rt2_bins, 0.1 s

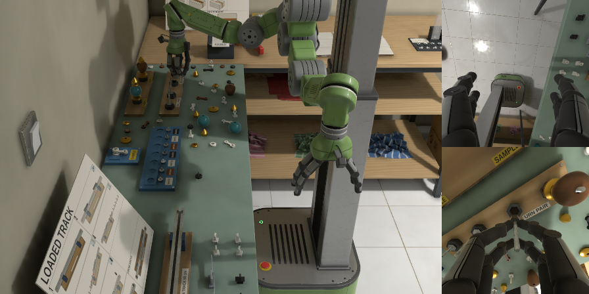R 478 -344 77, -1 0 -100, -49 -87 1, 5, tips 18 -9 147, 18 12 148, -18 5 146, -18 -6 146. L 54 565 210, 0 0 -100, 100 7 0, 126, tips 18 74 147, 18 -74 147, -18 -74 147, -18 74 147. Base. Camera 305 1602 1016, 0 -83 -56, -100 0 -1

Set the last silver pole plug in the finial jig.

0 130 127 124 128 128 126 255 128 128 128 128 128 128 128 128 128 128 128 128 128 128 128 128 128 128 0 128 128 128 128 128 128 128 128 128 128 128 128 128 128 128
